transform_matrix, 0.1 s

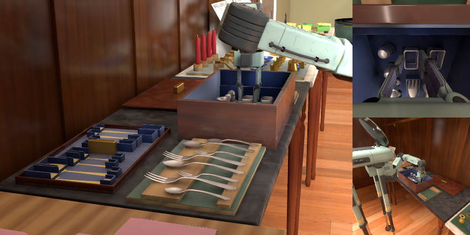R 534 -129 826, 0 0 -100, -100 1 0, 33. Base. Camera 265 1359 1197, 31 -91 -28, -95 -31 -2
matrix: -0.009 -1.000 -0.001 0.534 -1.000 0.009 -0.003 -0.129 0.003 0.001 -1.000 0.826; gripper: 0.033
base: 0.000 0.000 0.000

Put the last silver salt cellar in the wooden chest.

gripper: 0.049
